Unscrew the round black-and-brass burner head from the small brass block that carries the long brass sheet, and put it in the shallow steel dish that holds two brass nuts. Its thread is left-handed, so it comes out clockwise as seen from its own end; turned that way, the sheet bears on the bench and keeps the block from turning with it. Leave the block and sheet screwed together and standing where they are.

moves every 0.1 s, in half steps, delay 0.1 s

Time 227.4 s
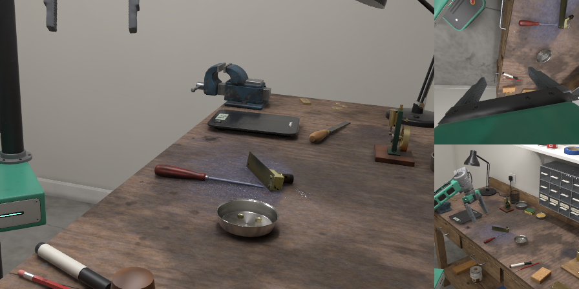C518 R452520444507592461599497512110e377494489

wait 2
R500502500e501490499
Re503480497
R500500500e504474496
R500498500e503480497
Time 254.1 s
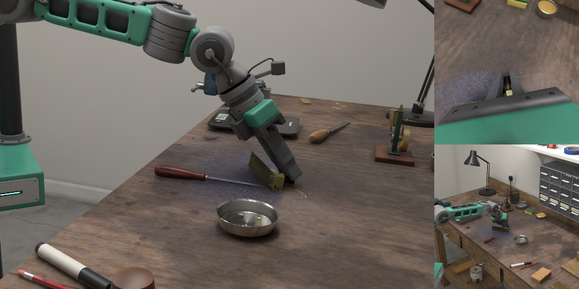C518 R538582462558582502530480407020e410510484

R500498497540504512500
R500500497539504513500
R500502497535504512480
R497504497524502508500
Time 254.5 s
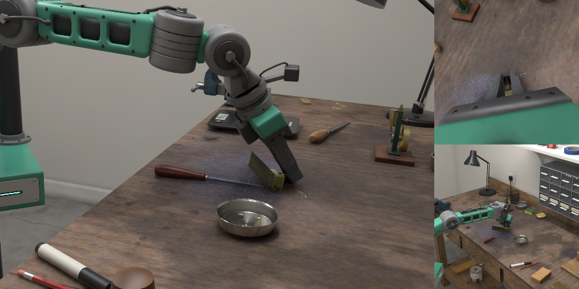C518 R539582461551583522527508404020e417519473

R497502500
R500500503493498495500
R501498504475496490500
R498500504462496488500
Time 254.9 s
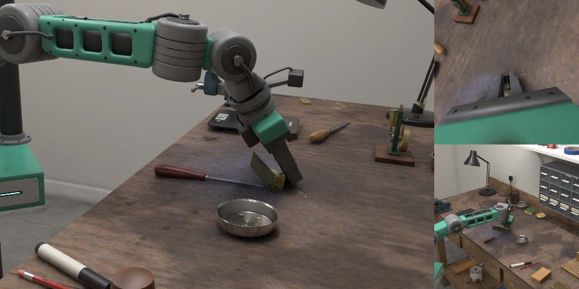C518 R539582461550582526527514405017e420525469

R497500503458496487500
R496500501457494488500
R496500501458494489500
R497500500461496490500
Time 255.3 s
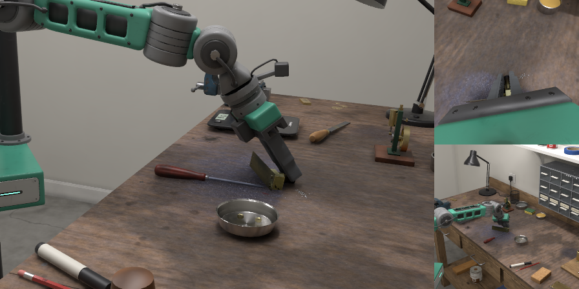C518 R538582462557582504531483407016e412513481

R499500501465496488510
R499500501475496493504
hold
R499500499510502502500
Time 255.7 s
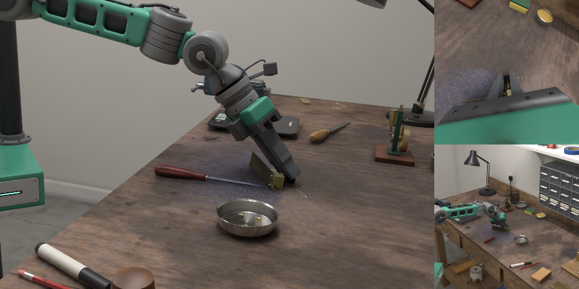C518 R538582462562577490532462413022e407509488

R500502500526506508500
R502500496538506512500
R500500497539506513500
R499500496540506512500
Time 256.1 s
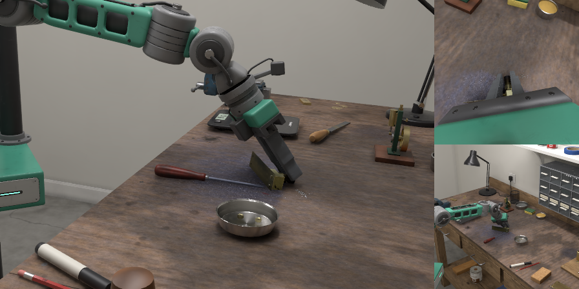C518 R538582462558582502531480407020e410511484

R501498499540506512500
R503500497540504512500
R500500497536504510480
R497502497524502508500
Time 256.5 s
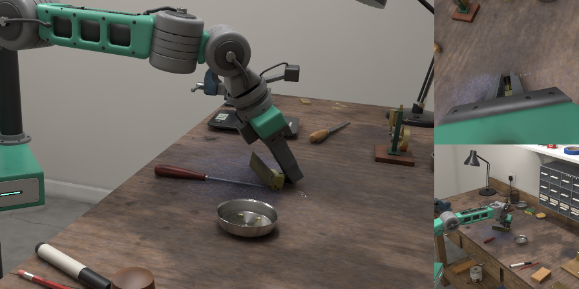C518 R539582461552583522527508404020e417520473

hold
R500500503492498497500e486468518
R498500504475496490500
R497500506464494487500
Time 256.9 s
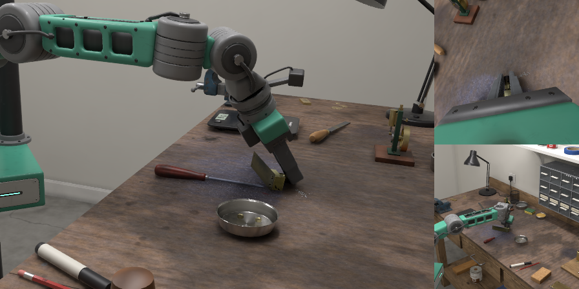C518 R539582461551583524527511404016e420525469

R497500503460494488500
R497502500457494488500
R496502501457494488500
R496502501460494488500
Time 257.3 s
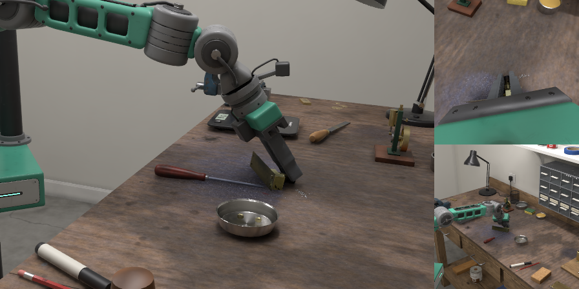C518 R539582462558582504531483407016e412512481

R496502501467496490510
R499502501476498495504
hold
R501500499510502505500
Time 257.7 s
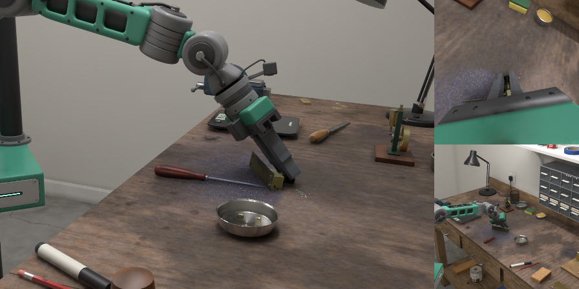C518 R538582462562577489532462413016e407508488

R500500497526504508500
R500500494538506512500
R500500497540506512500
R501498499540506512500
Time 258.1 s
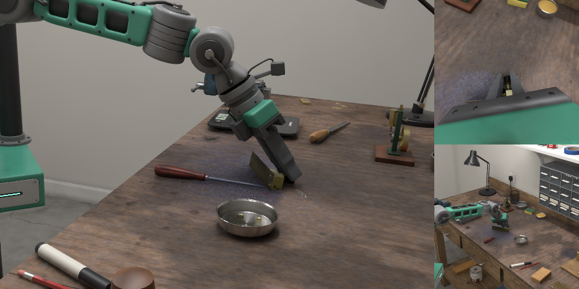C518 R538582462558582502531480407020e410510484

R501500499540504512500
R501498499539504510500
R499502496536504510480
R496502498524502508500
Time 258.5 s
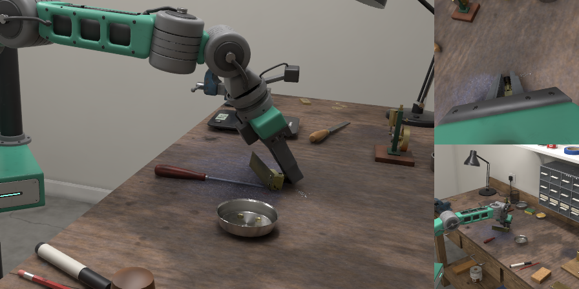C518 R539582461552583522527508404020e417519473

R497502500
R500498503490498495500
R500498503475496490500
R498498504462496488500
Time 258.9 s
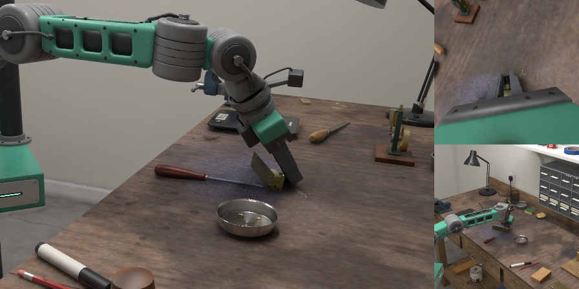C518 R539582461551582524528511404017e420525469

R499500501460496488500
R499500501458494487500
R496500501458494487500
R496500501460496488500
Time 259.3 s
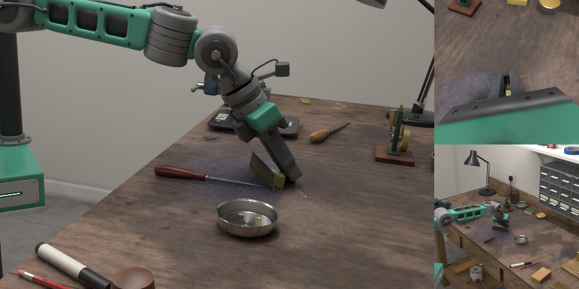C518 R539582462558581504531483407016e412514480

R496500501465496491510
R497500500476498495504
hold
R501500499508502503500
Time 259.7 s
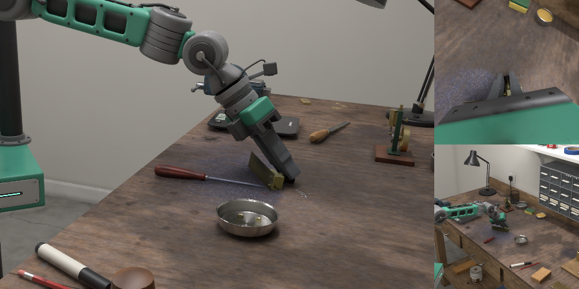C518 R538582462562577490532463413017e407509488

R501500499526504508500
R502500496538506512500
R500500497539506513500
R500500497540504512500
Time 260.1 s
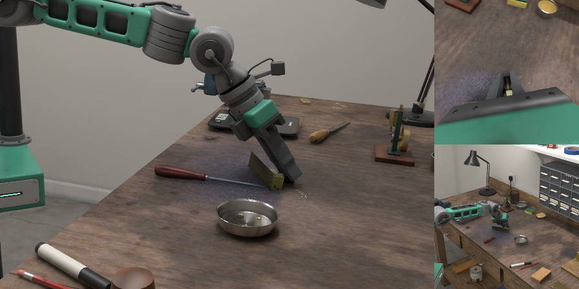C518 R538582462558582502531481407020e410511484

R501500499540504512500
R500500497539506510500
R499500499533504510500
R497502500522502507500
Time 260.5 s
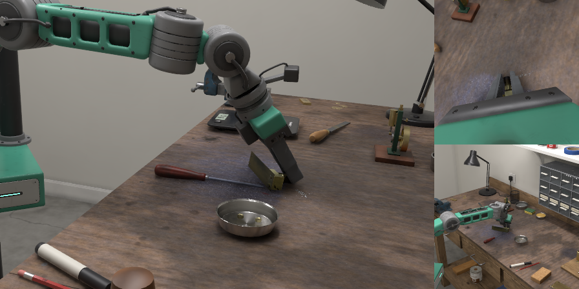C518 R539582461552583521527508404020e417520473

hold
R499500501
hold
hold
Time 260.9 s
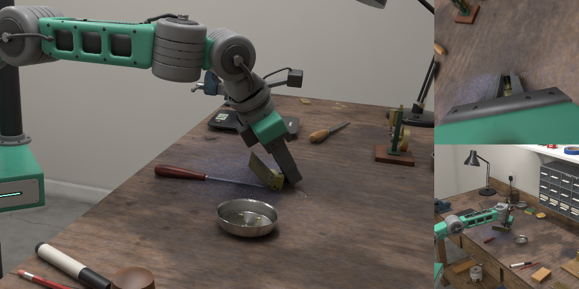C518 R538582461550582527526515405020e420526468

R500498500503500500480
hold
R501500501489498497500
R501500504474496492500e468432548
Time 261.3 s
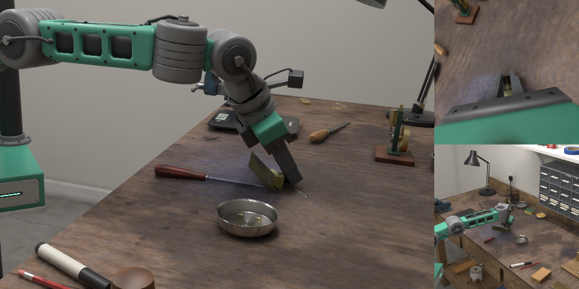C518 R538582461550582528526516405020e420527468

R498500504462494488500
R497500500460496488500
R497500500457496488500
R496500501457496488500
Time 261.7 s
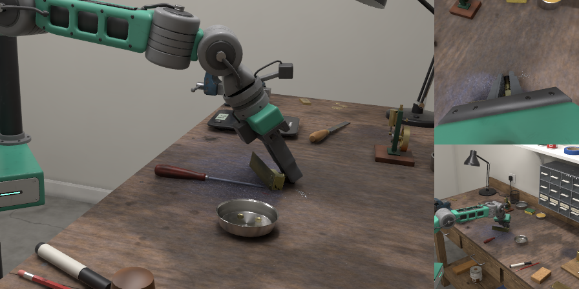C518 R539582461556582510530490405016e414515478

R496500501460494488500
R496500501467496490510
R499500501478498493504
hold
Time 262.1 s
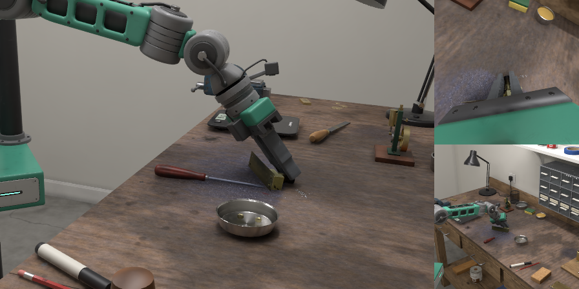C518 R538582462562578491532465412016e408509487

R500500497508502503500
R500500497526504508500
R502500496538506512500
R501498499539506513500
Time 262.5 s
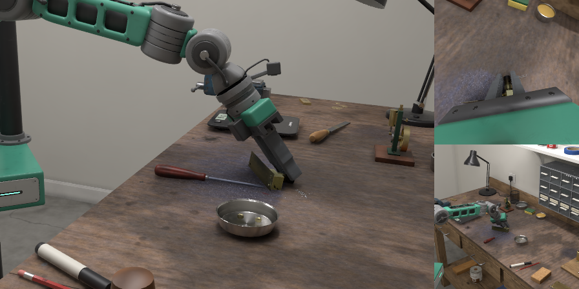C518 R538582462560580497531474409020e408509486

R501498499540506512500
R500500497540504512500
R500500497539504510500
R500500497535504512480
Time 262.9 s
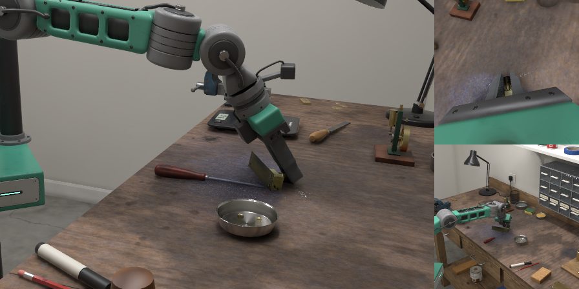C518 R539582461553583517528501404020e415516476

R499502499524502508500
hold
R500500503493498495500
R500498503475496490500e465432548
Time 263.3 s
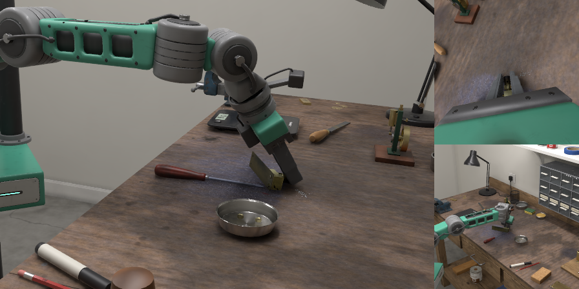C518 R539582461550582527526515405017e421526468

R498498504462494488500
R497500503460494488500
R497500503458494487500
R496500501458496487500
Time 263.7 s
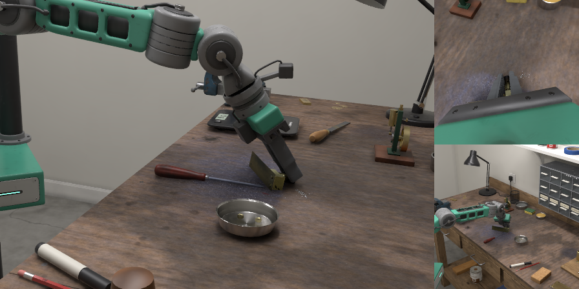C518 R539582461556582510531490405016e414514478

R496500501460496488500
R497500500465496491510
R499500501476498495504
hold
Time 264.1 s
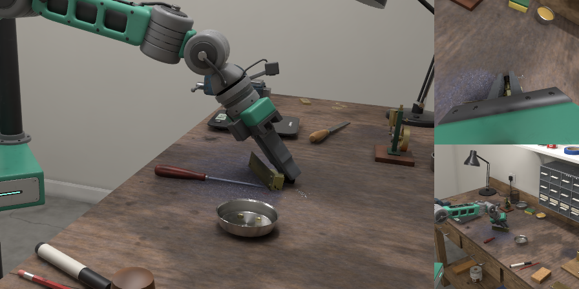C518 R538582462562578491532465412016e408508487

R500500500508502503500
R501500499526504508500
R502500496538506512500
R500498497540506512500
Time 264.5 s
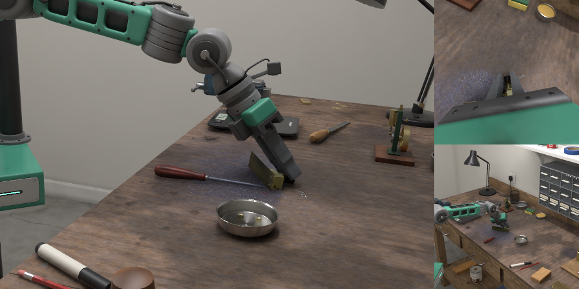C518 R538582462560580497531474409020e409509486

R500498497540504512500
R500500497540504512500
R500502497538504512500
R500500497535504512480
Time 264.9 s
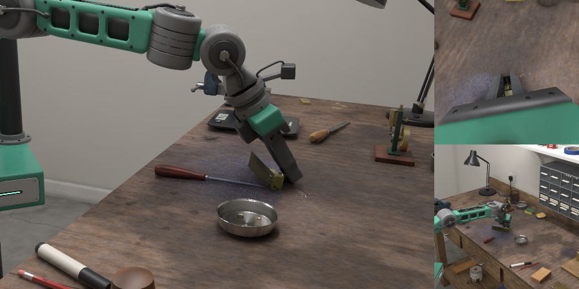C518 R539582461553583517528502404020e415516476

R499500499525502507500
hold
R498500504492498497500
R501500504474496492500
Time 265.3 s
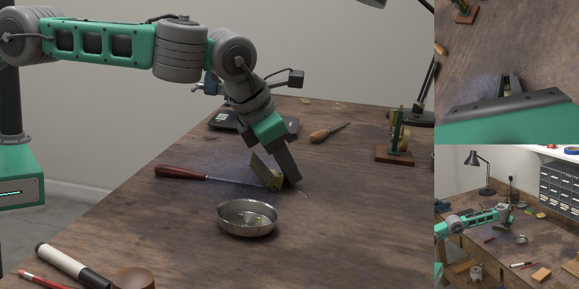C518 R538582461550582527526516405016e420526468

R498500504462494488500
R497500503460494488500
R496500501460496488500
R497500503460496488500
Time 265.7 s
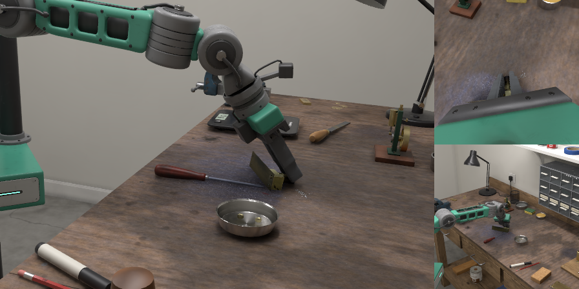C518 R539582461556583510531490405016e414515478

R496500501460494488500
R499500501464496490510
R497500500475498493504
hold
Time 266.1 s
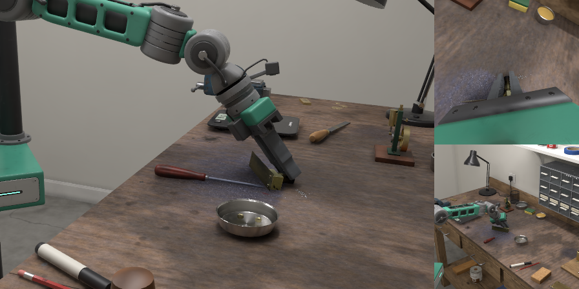C518 R538582462561579493532467411016e408509487

R501500499510502502500
R501500499526504508500
R502500496538506512500
R500498497540506512500
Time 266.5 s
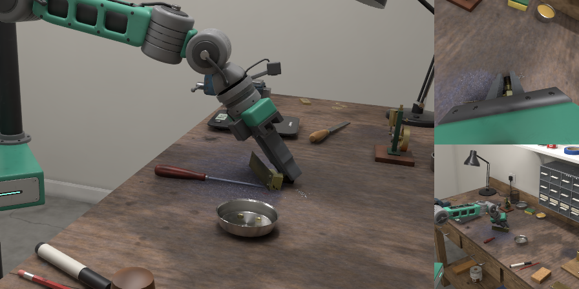C518 R538582462560580497531473409020e408510486

R500500497540506512500
R501500499540504512500
R501500499539504513500
R499500499535504512480
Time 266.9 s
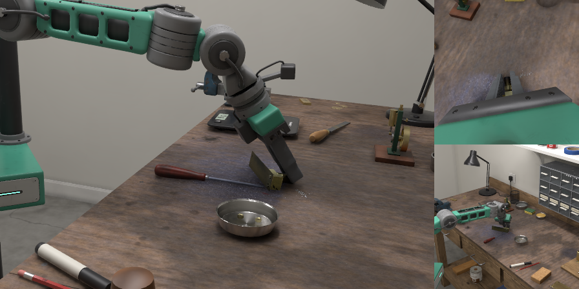C518 R539582461553583517528502404020e415517476

R496502498525502507500
R497502500
R500500503492498497500
R501500504474496492500e466436549
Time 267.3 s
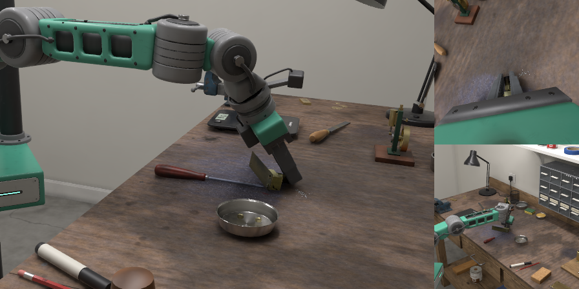C518 R538582461550582527526516405017e420527468

R498500507462494488500
R497500503458494487500
R497500500458494487500
R497500500460494488500
